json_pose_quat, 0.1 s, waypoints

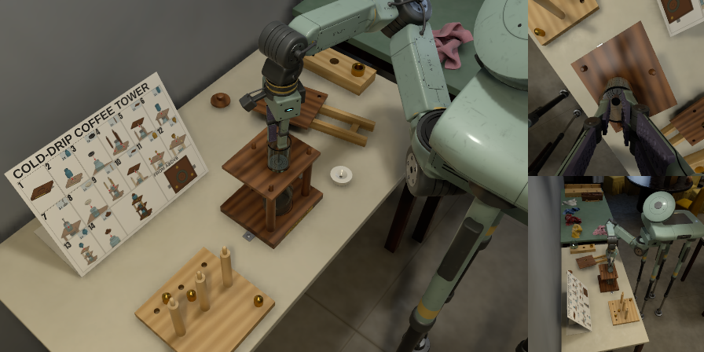R 536 126 269, -1 1 -100, 87 -49 -1, 15. Base. Camera 41 770 1156, 40 -48 -78, -76 -65 0
{"arm": {"position": [0.536, 0.126, 0.269], "rotation": [0.006, -0.864, -0.504, 0.002], "gripper": 0.015}, "base": [0.000, 0.000, 0.000]}

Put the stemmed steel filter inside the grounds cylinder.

{"arm": {"position": [0.537, 0.126, 0.268], "rotation": [0.004, -0.864, -0.503, -0.001], "gripper": 0.021}}
